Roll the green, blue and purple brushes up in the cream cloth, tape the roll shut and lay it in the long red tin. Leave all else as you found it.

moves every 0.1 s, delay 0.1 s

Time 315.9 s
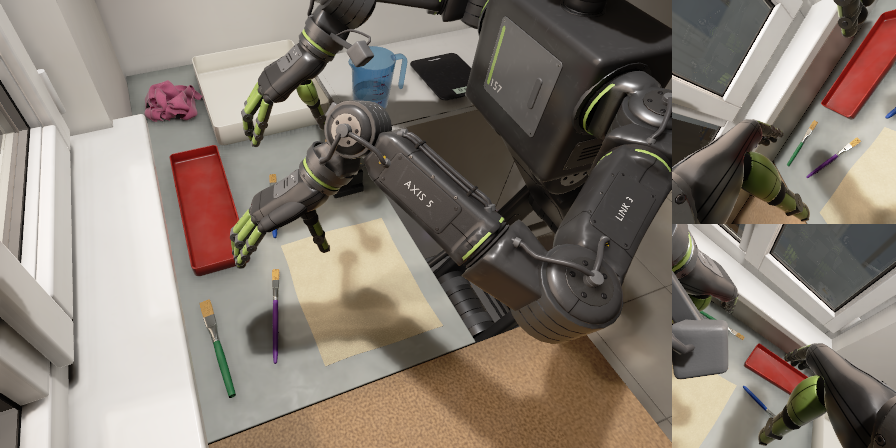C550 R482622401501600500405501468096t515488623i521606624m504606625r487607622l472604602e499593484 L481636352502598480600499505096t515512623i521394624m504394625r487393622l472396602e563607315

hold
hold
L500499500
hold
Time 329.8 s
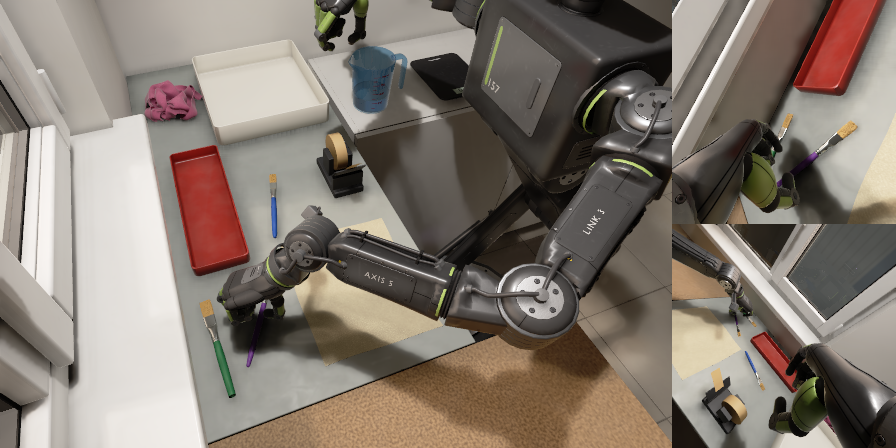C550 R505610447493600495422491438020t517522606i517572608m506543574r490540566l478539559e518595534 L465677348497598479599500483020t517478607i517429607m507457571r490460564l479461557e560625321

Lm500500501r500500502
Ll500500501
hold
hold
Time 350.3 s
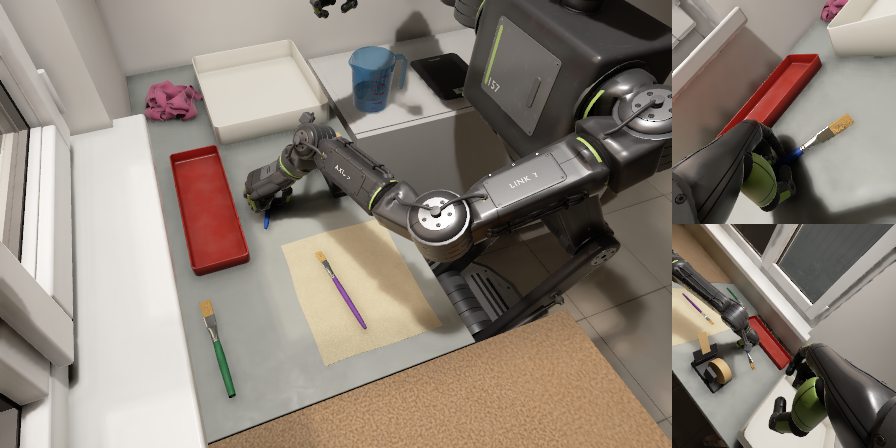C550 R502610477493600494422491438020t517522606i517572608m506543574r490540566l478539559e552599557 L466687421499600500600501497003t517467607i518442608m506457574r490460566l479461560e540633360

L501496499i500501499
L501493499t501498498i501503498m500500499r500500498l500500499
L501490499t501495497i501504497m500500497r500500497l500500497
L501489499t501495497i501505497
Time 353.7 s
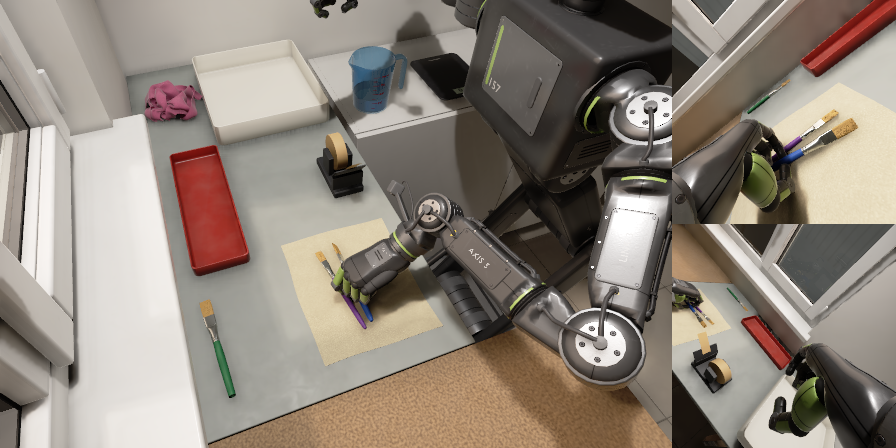C550 R502610477493600494422491438020t517522606i517572608m506543574r490540566l478539559e552599557 L510686364484599494592517536001t518466606i519444608m506455563r489457556l478458551e582635311

L503494500t500502500i500498500
L503491500t500505500i500496500
L502487500t499510500i499488499m500501503r500501502l500501501
L501483500t499511499i498485499m500501506r501504504l500500503
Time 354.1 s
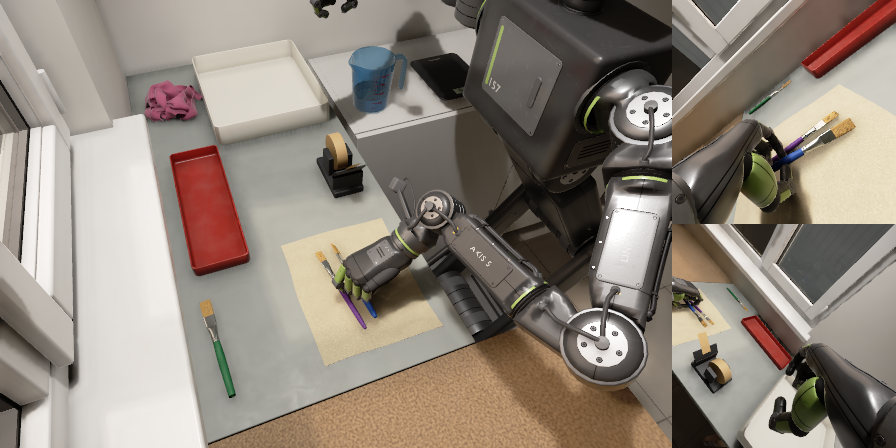C550 R502610477493600494422491438020t517522606i517572608m506543574r490540566l478539559e552599557 L510684364484599494592517536005t518468606i519441608m506455563r489457556l478458551e582635311

L501479499t499507500i498490500m500500507r500501505l500501503
L499479498m500500506r500501503l501502506e495488497
L488487492m500500505r500499505
L475496486500499499500m500500504l500500503
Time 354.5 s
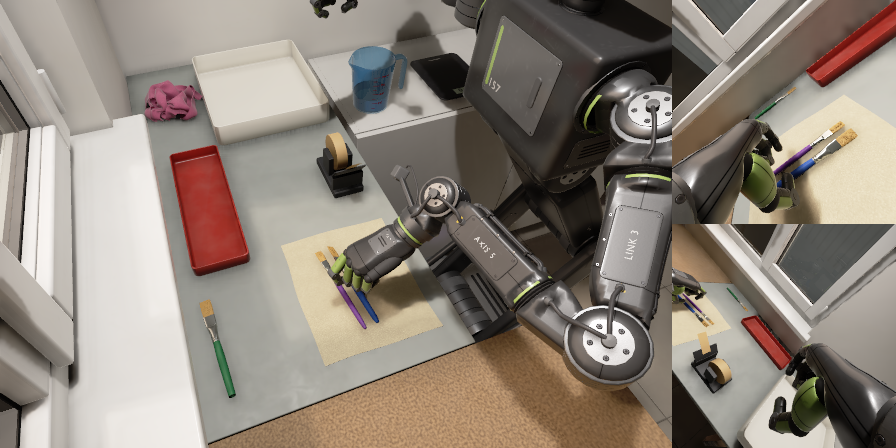C550 R502610477493600494422491438020t517522606i517572608m506543574r490540566l478539559e552599557 L510676364484599494592517536021t517478606i517428608m506456570r490459560l478460555e581631310

L465500481501499498500l500500502
L460501478501500498500r500500502
L458501476501500498500e486492504
L458501476r500501501
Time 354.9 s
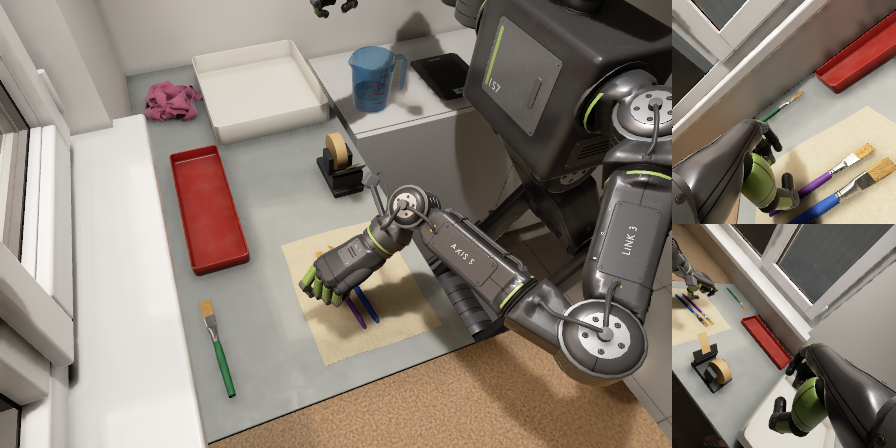C550 R502610477493600494422491438020t517522606i517572608m506543574r490540566l478539559e552599557 L496675357487599495592514537021t517478606i517428608m506456574r490459564l478460559e577629311

L458501477501500499500r500501501l501500501
L459502477501500498500
L458501477501499498500
L459501477e476494515
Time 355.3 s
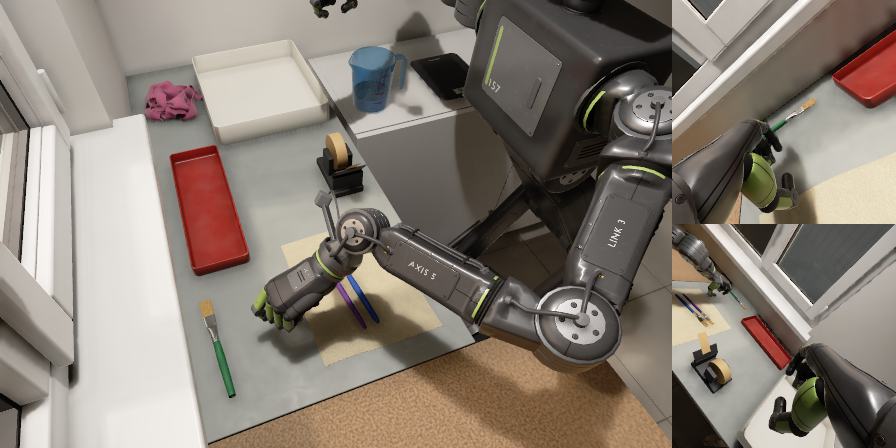C550 R502610477493600494422491438020t517522606i517572608m506543574r490540566l478539559e552599557 L477676347490599496592510537021t517478606i517428608m506456574r490460566l479461560e569627314

L463501480501500499500
L470501482
L478500487500500500500
L485500491
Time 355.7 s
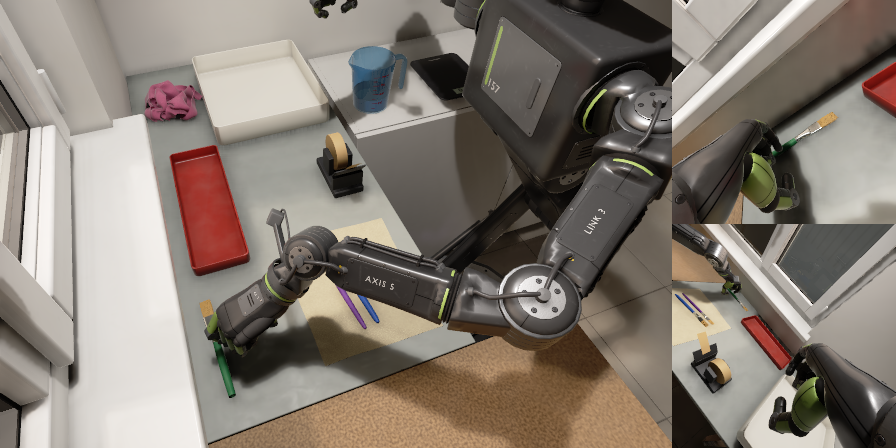C550 R502610477493600494422491438020t517522606i517572608m506543574r490540566l478539559e552599557 L461677338493600498592507538021t517478606i517428608m506456574r490460566l479461560e560625321

L493499495
L499499498500500500500
hold
hold
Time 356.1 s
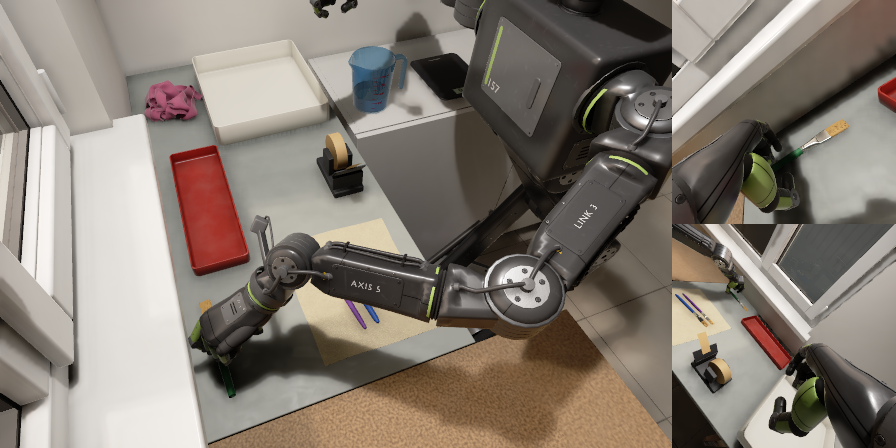C550 R502610477493600494422491438020t517522606i517572608m506543574r490540566l478539559e552599557 L457678336493600497592507538021t517478606i517428608m506456574r490460566l479461560e557624324

L497506498
L492513495
L491516494
L491515494
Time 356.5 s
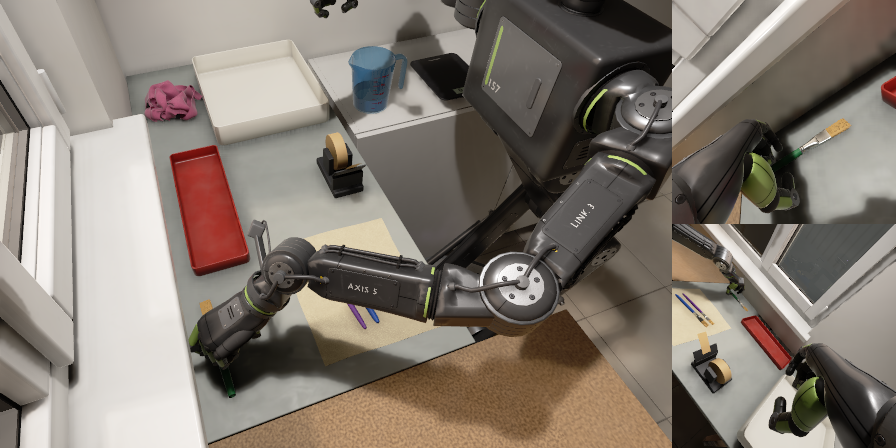C550 R502610477493600494422491438020t517522606i517572608m506543574r490540566l478539559e552599557 L455680335494600498592507538021t517478606i517428608m506456574r490460566l479461560e555625326

L495512497
L498508498
L500505499
L501504499
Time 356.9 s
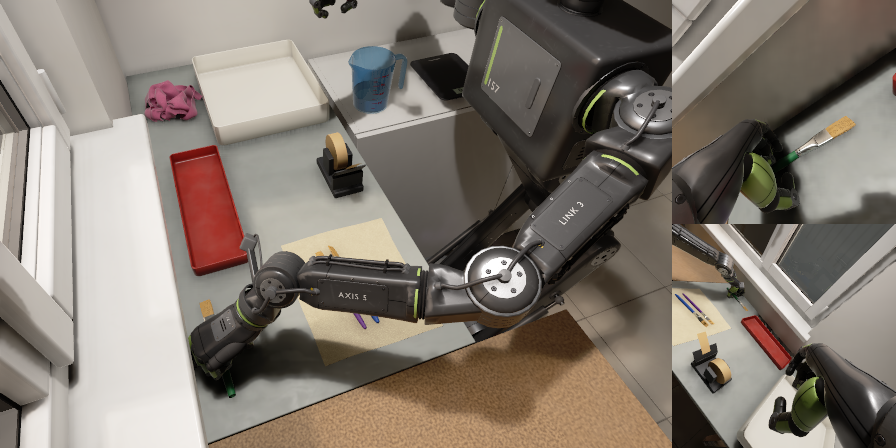C550 R502610477493600494422491438020t517522606i517572608m506543574r490540566l478539559e552599557 L452686333494600498592507538021t517478606i517428608m506456574r490460566l479461560e553628330

hold
hold
Lt501495500i501505500
hold
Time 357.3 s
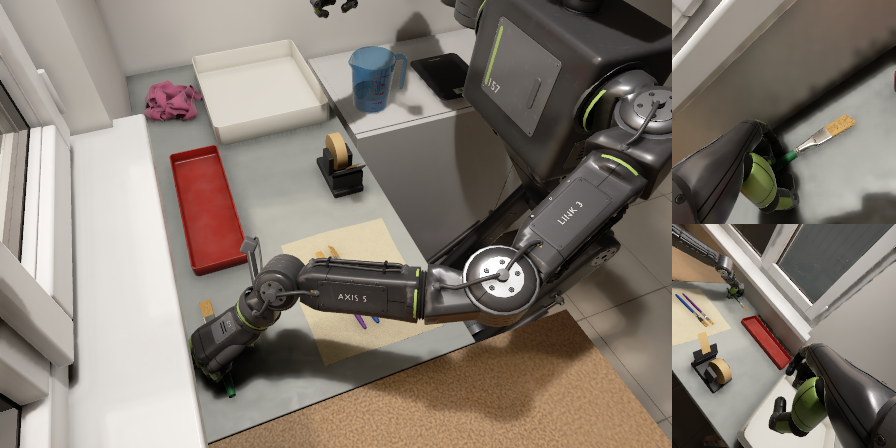C550 R502610477493600494422491438020t517522606i517572608m506543574r490540566l478539559e552599557 L452687333494600497592507538021t517478606i517428608m506456574r490460566l479461560e553628330

Li501505500
Li500505500
Li500505500
Lt500498501i500505500
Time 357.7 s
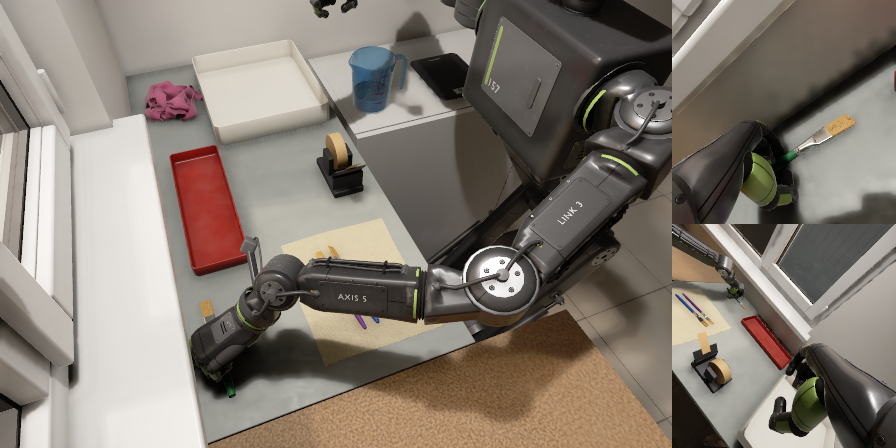C550 R502610477493600494422491438020t517522606i517572608m506543574r490540566l478539559e552599557 L452687333494600497592507538013t517473606i518435608m506456574r490460566l479461560e553628330

Lt500497501i501505500
Lt500496500i501505500
Lt500496500i500505500
Lt500496500i500505500
